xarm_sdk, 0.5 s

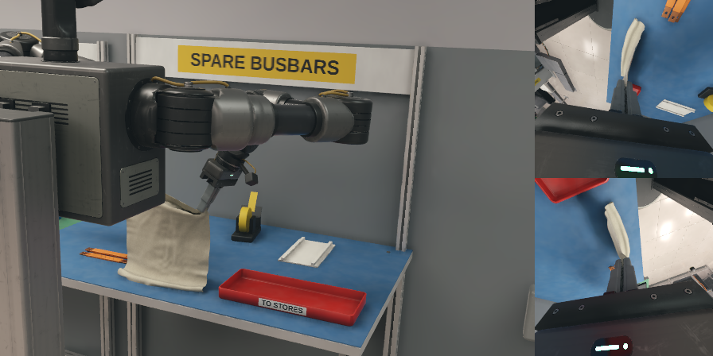R 403 -107 1097, -16 42 -89, -98 0 18, 2. L 408 111 1134, -17 -42 -89, 98 0 -18, 2. Base. Camera -820 -798 1514, 89 38 -23, 40 -92 4
right.set_servo_cartesian([403.3, -107.2, 1097.3, 168.5, 24.7, -94.8])
right.set_gripper_position(16)
left.set_servo_cartesian([408.2, 111.2, 1134.1, -168.3, 24.4, 94.8])
left.set_gripper_position(13)
base.move(0.0, 0.0, 0.0)

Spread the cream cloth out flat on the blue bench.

right.set_servo_cartesian([464.2, -107.8, 1037.2, 175.3, 24.8, -92.3])
right.set_gripper_position(9)
left.set_servo_cartesian([474.2, 111.1, 1072.5, -175.2, 24.5, 92.2])
left.set_gripper_position(2)
